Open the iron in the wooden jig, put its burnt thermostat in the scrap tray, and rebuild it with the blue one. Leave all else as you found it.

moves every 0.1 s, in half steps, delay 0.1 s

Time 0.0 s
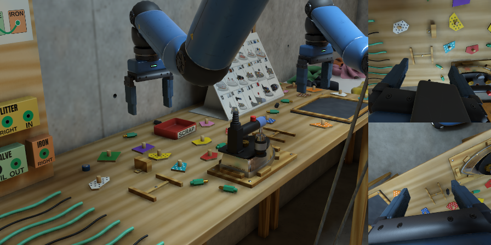C519 R594588573500600500417500444094e611553498 L476587525500600500582500557094e507541452

hold
B500497500
B501490501
B503480503
R505502503 B505470505
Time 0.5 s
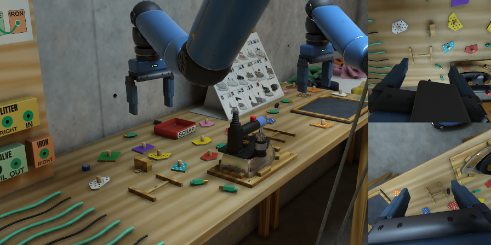C519 R595588574500600500417501444094e612553499 L477587526500600501582499557094e509541453

L508500507 B506462506
B507454507
B508448507
B509444508
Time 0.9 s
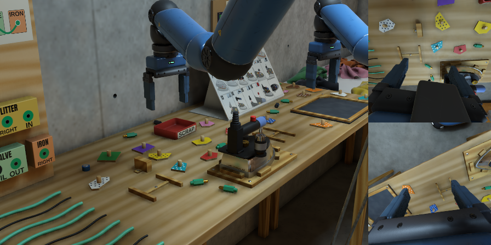C519 R605588587500600500419500442094e622553511 L489587536500600501581500559094e520541463

B510442509
B510440510
B509440509
B509441509
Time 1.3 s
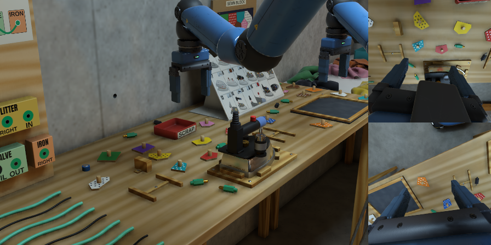C519 R620588606500600500420500440094e638553530 L505587552500600500579500561094e537541479

B509445508
B508450508
B507457506
B505464505
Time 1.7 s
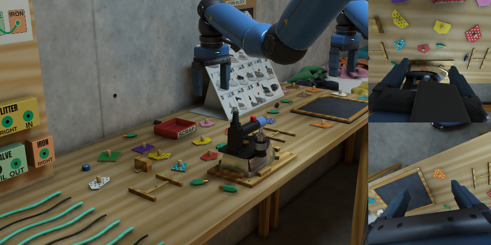C519 R633589624500600500422500438094e653553548 L519587567499600500578500563094e553541495

B504472504
B503482503
B502492502
hold
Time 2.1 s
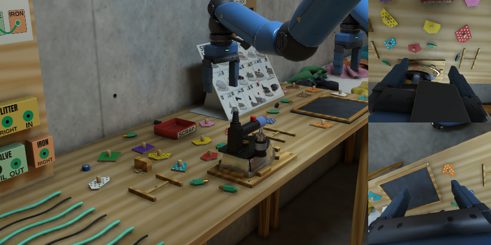C519 R638589632500600500422500437094e661553558 L525587574499600500577500564094e562541504

hold
hold
hold
hold
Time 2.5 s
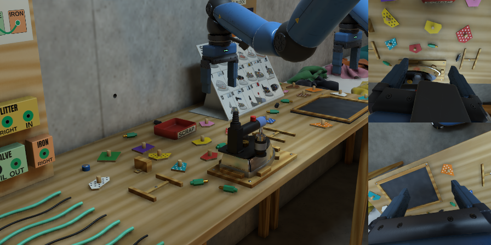C519 R637588631500600500423500437094e661553558 L524587573500600501577500564094e562541504

hold
hold
hold
hold
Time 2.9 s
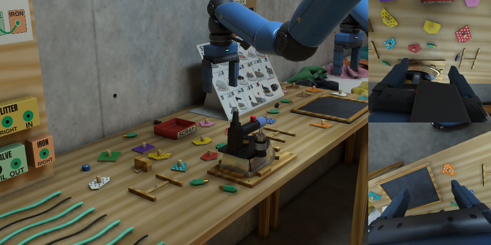C519 R638588631500600500422500437094e661553558 L525587574500600500577500564094e562541504

R486498493500506500470 L491502489500500500460
R473498487500512500500 L482504481500500500460
R450496478500520500500 L466508465500500500460
R427496468500530500500 L451512450500500500460
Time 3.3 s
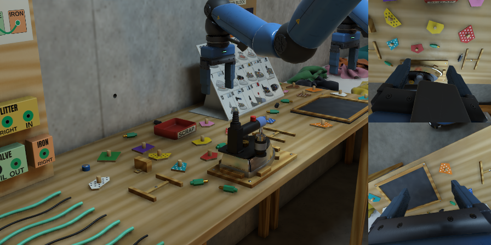C519 R633588629500600500419500442094e660554558 L522588571500600500577500564077e561541502

R412496463500536500500 L439518437500500500463
R404496457500540500500 L431520430
R400494455500540500500 L430518429
R402494456500540500500 L431518427
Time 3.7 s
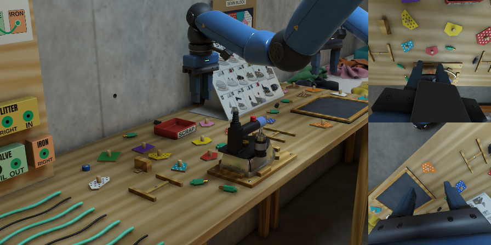C519 R614587621501600500406501467064e653553556 L508592557500600500577500564033e557544495

R406494454499542502500 L433518428
R412496448499542502500 L433518428
R419498438502542501500 L433520428
R426498427502542501500 L433520428
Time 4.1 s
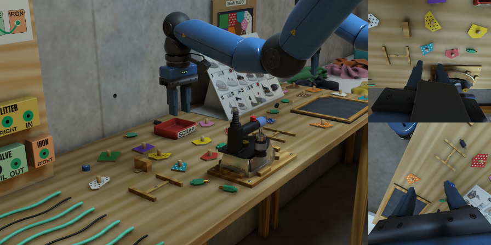C519 R593586610501600500400501498064e644551554 L493596541500600500577500564033e552546488

R433498417499542502500 L430518429500500500500
R438498413499542502500 L431516430
R439500411499540502500 L437516436
R442500410500540500500 L446514444
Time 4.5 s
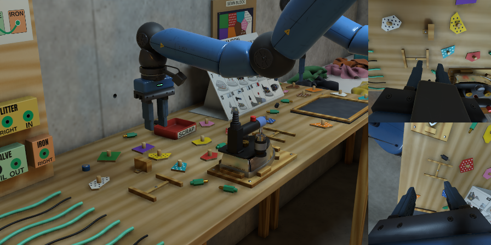C519 R578586592500600500404500529064e639552547 L477600526500600500577499564033e544544482

R441500412500542500500 L462510460
R441500412499542502500 L478504476
R441500412499542502500 L491502489
R441498412499542502500
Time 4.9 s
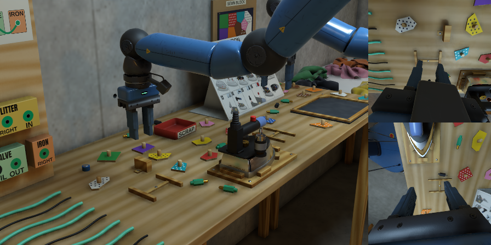C519 R565587572500600500418500557064e634552539 L470602518500600500577500564033e539542479

R439498411499542502500
R439500411500542500500
R439500411500542500500
R439498411499540502500
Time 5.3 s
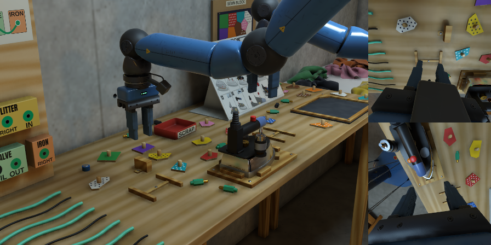C519 R551586553501600501440500580064e626549533 L470602518500600500577500564033e539542479

R439498411499540502500
R441498412500540500500
R447500421500538500500
R453500430499534502500
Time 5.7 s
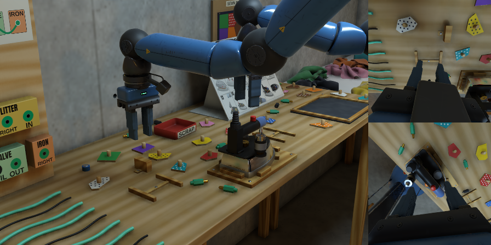C519 R537586533501600501467500594064e617543526 L470602518500600500577500564033e539542479

R466498451499524502500
R481498471499514502500
R492500487
hold
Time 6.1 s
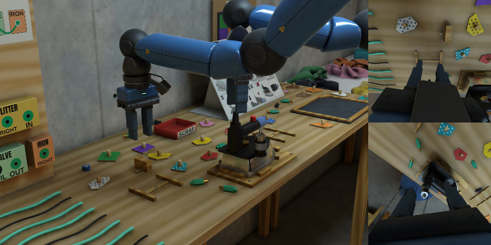C519 R531587524500600500483500598064e610538521 L470603518500600500577500564033e539542479

R502498501500500500500
hold
R500500500500500500472
R498506499
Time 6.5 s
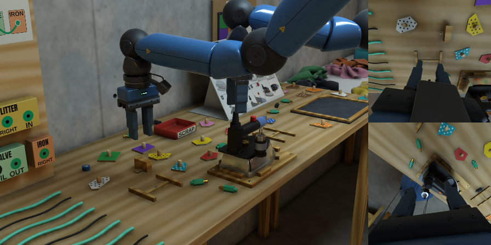C519 R531586524500600500483500599064e610538521 L470602518500600500577500564033e539542479

R499514497
R499526497
R499536497
R501540498
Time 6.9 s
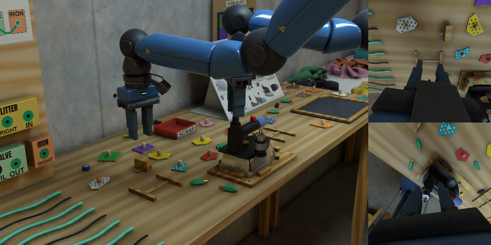C519 R531591523500600500483500599036e610538521 L470602518500600500577500564033e539542479

R500538500
R500528500
R500516500
R502508501
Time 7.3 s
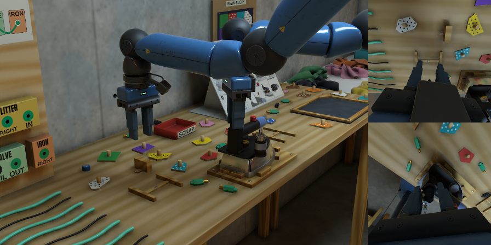C519 R530598523500600500483500599036e610538521 L470602518500600500577500564033e539542479

hold
hold
R500498500500500500478
hold
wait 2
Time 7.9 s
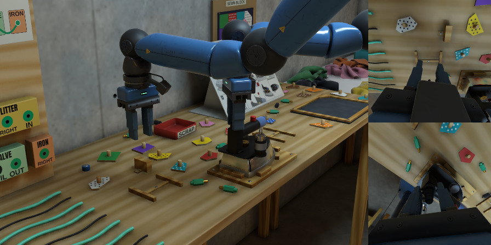C519 R531599524500600500483500599036e610538521 L470602518500600500577500564033e539542479

R501500498
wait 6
R502500501
hold
hold
R503500499500454500500
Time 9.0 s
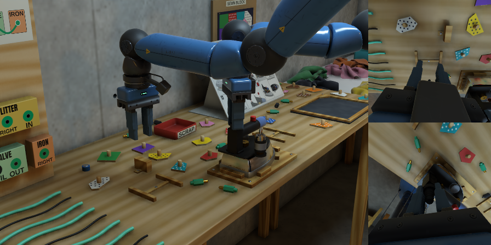C519 R531599523500600500483500598026e610538521 L470603518500600500577500564033e539542479

R503500499500406500500
R500500500500390500500
R500500500500390500500
R501500498500388500500
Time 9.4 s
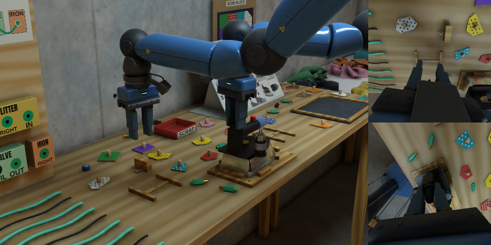C519 R531599524500600500434500575024e610538521 L470602518500600500577500564033e539542479

R501500498500388500500
R502500497498390499500
R502500497498390499500
R502500497498390499500
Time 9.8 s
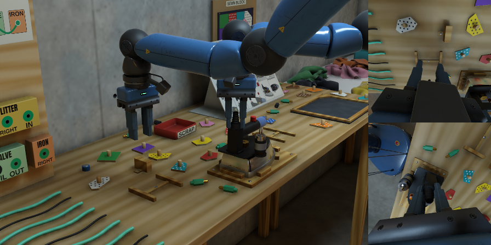C519 R530599524500600501400500501024e611538521 L469603518500600500577500564033e539542479

R504500498498390499500
R504500498498388499500
R504500498498388499500
R506500499498390499500
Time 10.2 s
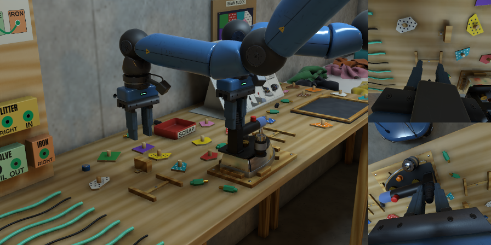C519 R530599524500600500433500426024e611538521 L469603518500600500577500564033e539542479

R506500499499390497500
R506500499501390498500
R506500502501390498500
R506500502501390498500
